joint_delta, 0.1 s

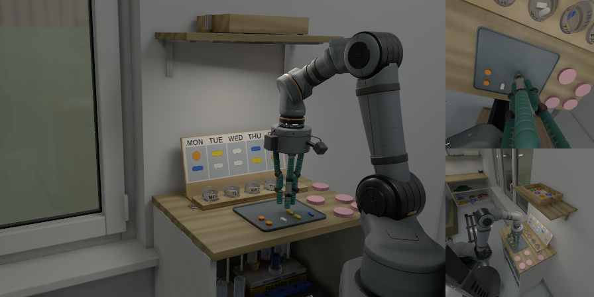R joints 85 -45 8 112 -19 70 -74, 304 -343 840, 1 0 -100, 25 -97 0, 23. Torso joints 565. Base. Camera 183 742 1253, 26 -93 -25, -96 -27 2

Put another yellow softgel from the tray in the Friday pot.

R508491500541516451516500 B500500500
